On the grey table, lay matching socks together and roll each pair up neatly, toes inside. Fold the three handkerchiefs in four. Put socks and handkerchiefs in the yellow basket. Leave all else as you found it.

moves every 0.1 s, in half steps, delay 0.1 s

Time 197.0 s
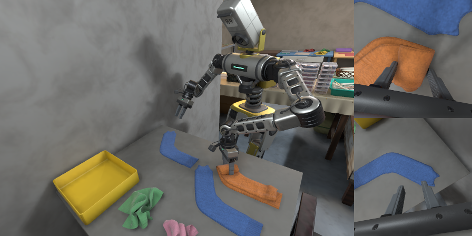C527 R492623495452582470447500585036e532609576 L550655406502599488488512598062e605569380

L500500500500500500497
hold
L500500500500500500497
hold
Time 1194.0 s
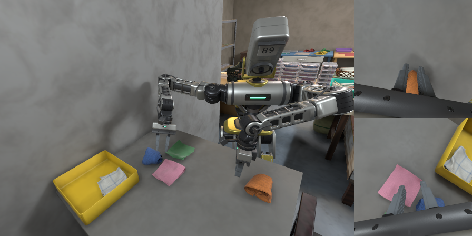C527 R472624411481587454404475492032e477568508 L551632377485599497532508595020e630563383

R531512513503474508500
R529512511503474508500
R527512511501474508500
R527514513501474508500
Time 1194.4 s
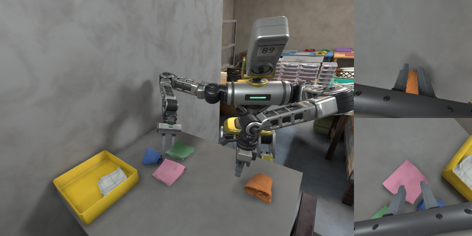C527 R479626414485586452409469473032e479566510 L551632377485599497532508595020e630563383

R527514513501476508500
R525516511501476508500
R523516510501474508500
R523518512497474508500
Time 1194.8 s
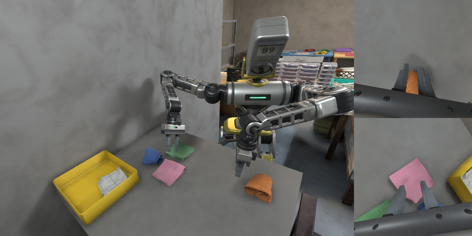C527 R484629416488586450416464459032e481564513 L551632377485599497532508595020e630563383

R523520512495476510500
R521524512493478511500e509498513
R519530510491478511500
R517536510489478511500
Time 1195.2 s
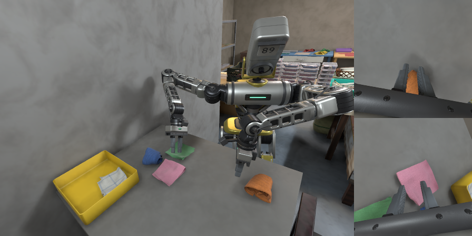C527 R489634419491584446428457446032e483562515 L551632377485599497532508595020e630563383

R517538510491478511500
R519540510491478511500
R517540510491480509500
R513530507493484507500
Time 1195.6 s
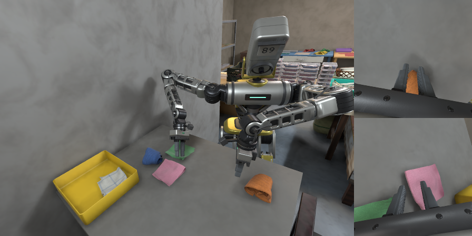C527 R493643421494578437443446438032e483563516 L551632377485599497532508595020e630563383

R508520505495490506500
R504510502498494502500
R500502502500498500500
hold
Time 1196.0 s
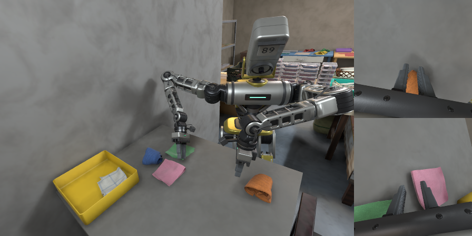C527 R494647422497576435449442436032e483566517 L551632377485599497532508595020e630563383

R500500500
hold
R500504498
R498506498
R496512498
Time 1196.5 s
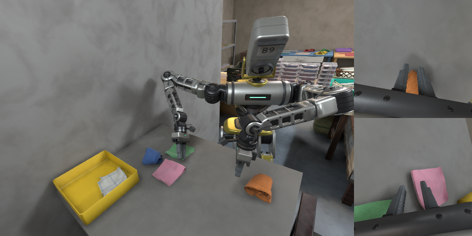C527 R494647422496576435449443436032e483566517 L551632377485599497532508595020e630563383

R494518495
R493518491
R493514491
R493512491
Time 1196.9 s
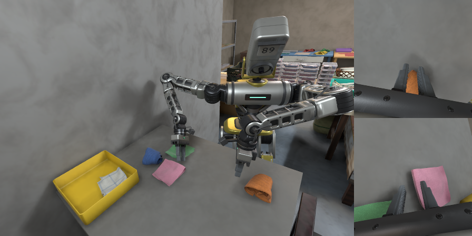C527 R493650421496576435449443436032e481568515 L551632377485599497532508595020e630563383

R491510491500502500500
R491508489
R489504487
R489502485
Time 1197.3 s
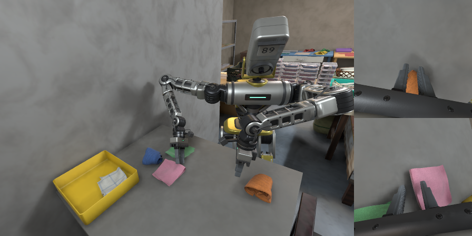C527 R492652419496576435449443436032e479570513 L551632377485599497532508595020e630563383

R489502485
R487502487
R487500487
R488500483
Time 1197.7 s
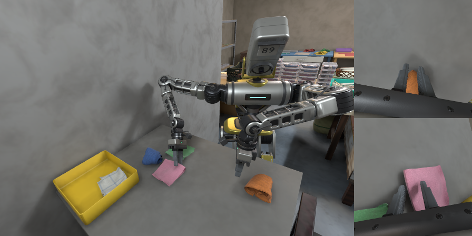C527 R489652416496576435449443436032e478571510 L551632377485599496532508595020e630563383

R489500485
R491502489
R495500493
R496500496
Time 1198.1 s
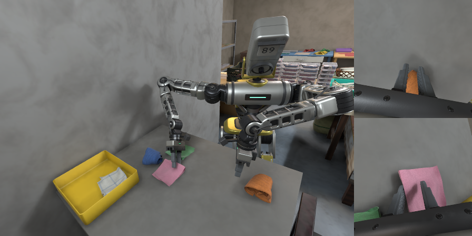C527 R487653413496576435449443436032e477571508 L551632377485599497532508595020e630563383

hold
hold
hold
R496500496
R493500491
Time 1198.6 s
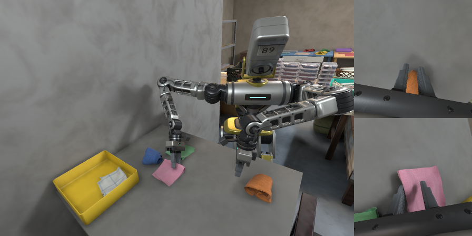C527 R487653412496576435449443436032e476572507 L551632377485599497532508595020e630563383

R491500489500498500500
R493500491
hold
hold
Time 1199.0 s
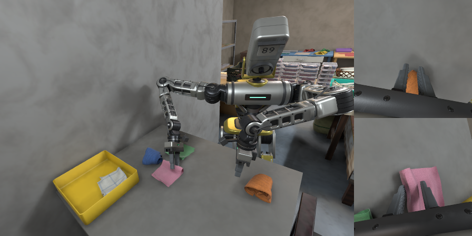C527 R485652411497576435449443436032e476572506 L551632377485599497532508595020e630563383

R500500500
hold
R500500500500500502493
R500502502
R502502502500500500493
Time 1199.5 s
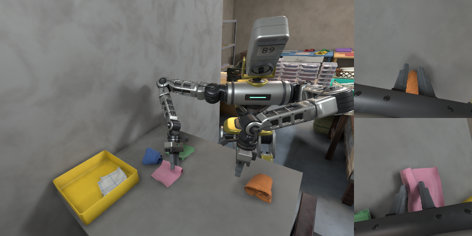C527 R485653410496576435450442436025e476572506 L551632377485599497532508595020e630563383

R504502502
R504502504500500500493
R502502504
R502502504500500500496
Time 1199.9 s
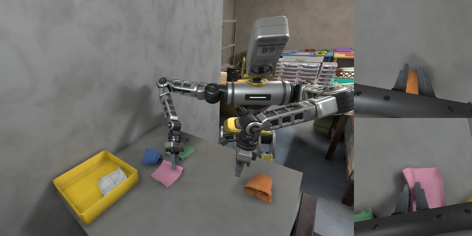C527 R486653411496576435450442436011e476572506 L551632377485599497532508595020e630563383

R504504504
R504502504500500500497
hold
hold
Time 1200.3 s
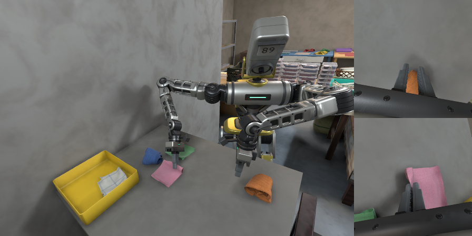C527 R486653412496576435450442436003e476572507 L551632377485599497532508595020e630563383

R500504500
hold
R500504500500500500504
hold
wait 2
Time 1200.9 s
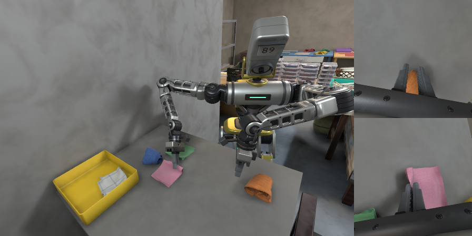C527 R486653412496575434450442436003e476572507 L551632377485599497532508595020e630563383

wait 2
R496496498502500498500
R494490495504500496500
R489480489506502497500
R487472485507502495500e500496498
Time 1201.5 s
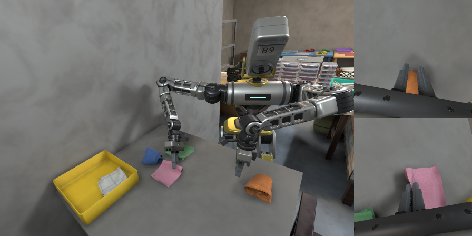C527 R485652411497577436449444435003e476571506 L551632377485599497532508595020e630563383

R486466483507500495500e500496498
R486464483507500495500
R486464483507502493500
R486464483509504493500
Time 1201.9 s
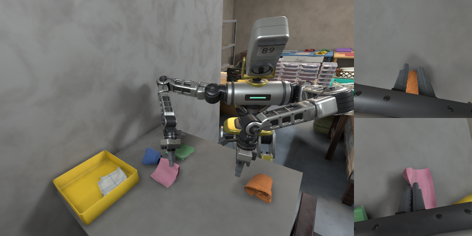C527 R482645408500580440446450432003e476570505 L551632377485599497532508595020e630563383

R484464480509504493500
R486464481509504493500
R486464481509504493500
R484464480509506493500
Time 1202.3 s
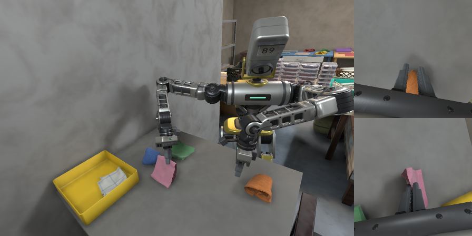C527 R479637404503584446442457431003e475571503 L551632377485599497532508595020e630563383

R484464480509506493500
R484466482507506491500
R485468484507504491500
R487470487509506493500
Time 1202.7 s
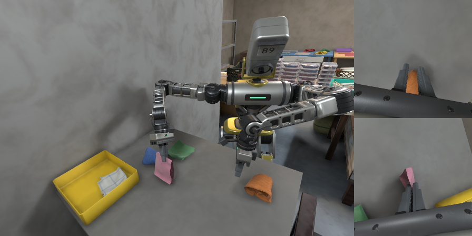C527 R476629400506587451436465431003e473574499 L551632377485599497532508595020e630563383

R487472487507512495500
R487474489505520494500
R489476489505524494500
R487476491503526494500
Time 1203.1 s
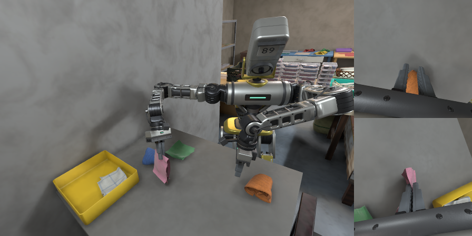C527 R473623397505589454428471437003e472577495 L551632377485599497532508595020e630563383

R489478491503526494500
R487478493503526494500
R487478493503526492500
R486480495503526492500
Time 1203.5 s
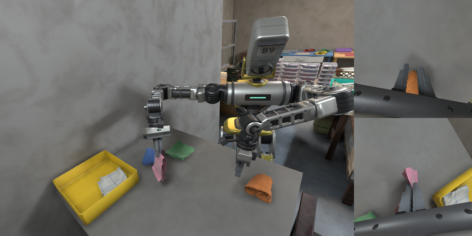C527 R470619395500590456416476451003e471579492 L551632377485599497532508595020e630563383

R488480495503526494500
R488482495503526494500
R488482497505526494500
R488484499505526494500
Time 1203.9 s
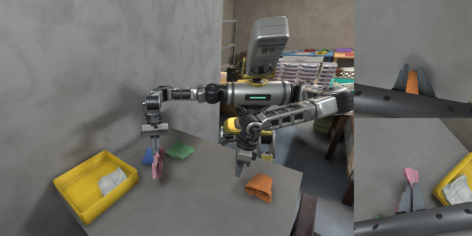C527 R468614394497591458407482468003e470580488 L551632377485599497532508595020e630563383

R486486501503526494500
R490488501503524494500
R492490499502518496500
R494494499500512498500
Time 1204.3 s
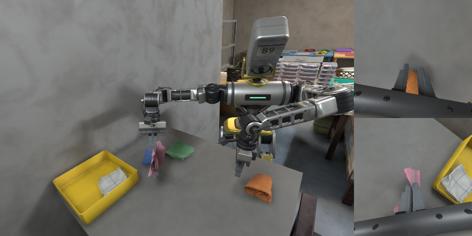C527 R465611394493592461402486485003e470581485 L551632377485599497532508595020e630563383

hold
hold
hold
hold
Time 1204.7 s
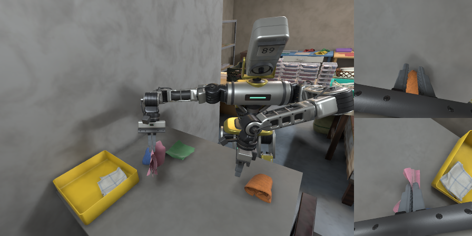C527 R465611394492592461401487489003e470582484 L551632377485599497532508595020e630563383

hold
hold
hold
hold
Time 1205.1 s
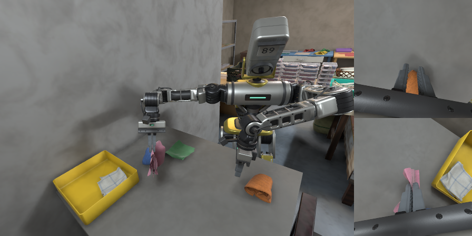C527 R465611394492592461402487489003e470582484 L551632377485599497532508595020e630563383

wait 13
R494496501500504500500
R488492501498506498500
R476486502494512497500
R464482502490516497500
R457482504490520497500
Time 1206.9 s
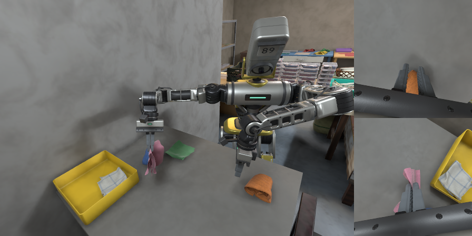C527 R463610394492592461401488492003e470581485 L551632377485599497532508595020e630563383

R457482504490520497500
R457482504490520497500
R457484504490518497500
R457486504490518497500
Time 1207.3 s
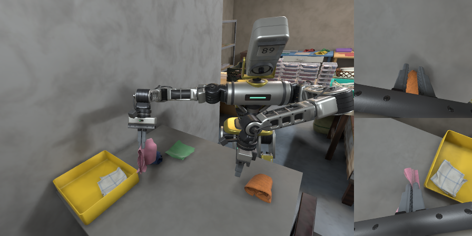C527 R453605395487588455401490509003e470580487 L551632377485599497532508595020e630563383

R459488506490520497500
R459488506490520497500
R457490506490518497500
R457492504490518497500
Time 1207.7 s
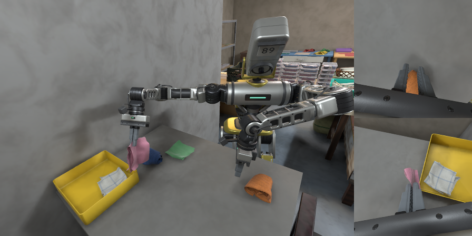C527 R444603396483585451403494523003e470579489 L551632377485599497532508595020e630563383

R457494506490520497500
R457496506490518497500
R459500506490516497500
R457502506492514499500
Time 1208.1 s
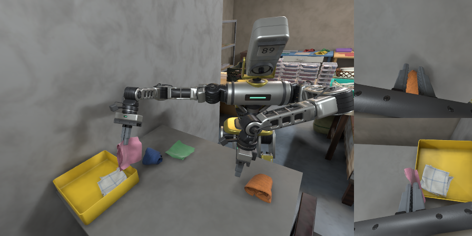C527 R436601397479583448406498535002e471579491 L551632377485599497532508595020e630563383

R455500506494512501500
R455500506496510502500
R455502504496510502500
R455504504496510502500
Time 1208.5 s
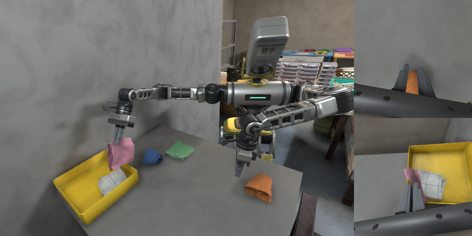C527 R425601399473580445411501545002e470579491 L551632377485599497532508595020e630563383

R455504506496508502500
R455504508494508503500
R455504506494510501500
R455506508496510502500
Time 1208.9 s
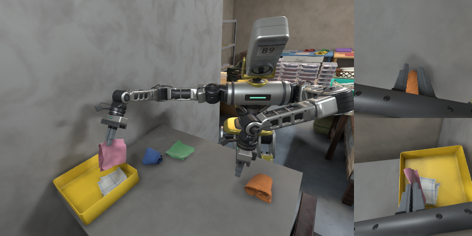C527 R416602400469577444414502550002e470580489 L551632377485599497532508595020e630563383

R457506508496510502500
R459506510494510501500
R463506510494510501500
R465508513496508502500
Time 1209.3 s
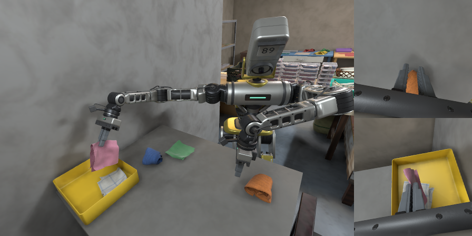C527 R406604401464575444417503556002e470581486 L551632377485599497532508595020e630563383

R466512515498506504500
R468516515500504504500
R468520515
R468526515502502502500
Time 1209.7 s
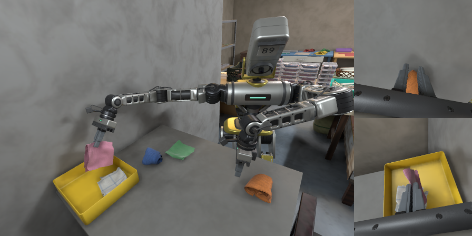C527 R399606404460573444420502560002e470581486 L551632377485599497532508595020e630563383

R470530515502504502500
R472534517500504502500
R474534516500504504500
R481526514
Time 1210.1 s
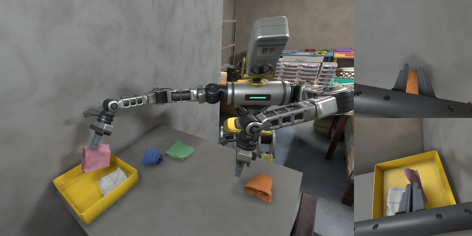C527 R393611407459573445421501561002e470583484 L551632377485599497532508595020e630563383

R489516509
R494508503
hold
hold
